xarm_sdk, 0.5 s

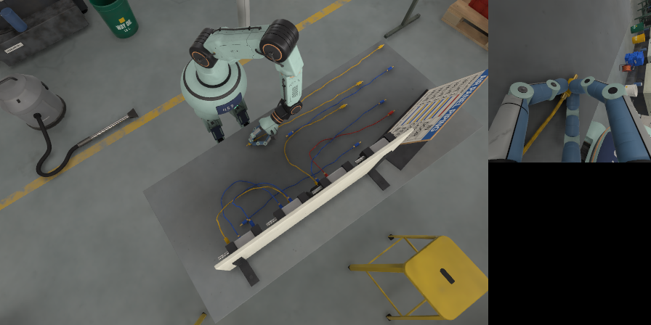R 323 -21 865, -3 -82 -57, -88 -25 41, 6, tips 0 -11 144, 7 4 142, -10 11 145. Base. Camera 844 -285 2083, -35 13 -93, 54 84 -8
arm.set_servo_cartesian([323.2, -21.1, 864.6, 144.2, -45.1, -46.8])
arm.set_gripper_position(38)
arm.move_thumb(0.0, -10.6, 143.5)
arm.move_index(7.3, 3.8, 142.4)
arm.move_middle(-9.5, 11.2, 145.4)
base.move(0.0, 0.0, 0.0)

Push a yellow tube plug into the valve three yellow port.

arm.set_servo_cartesian([323.4, -16.8, 904.6, 144.2, -45.0, -46.8])
arm.set_gripper_position(0)
arm.move_thumb(0.0, -8.2, 142.5)
arm.move_index(7.1, 4.7, 142.6)
arm.move_middle(-7.1, 5.2, 143.2)
base.move(0.1, 0.0, 0.0)
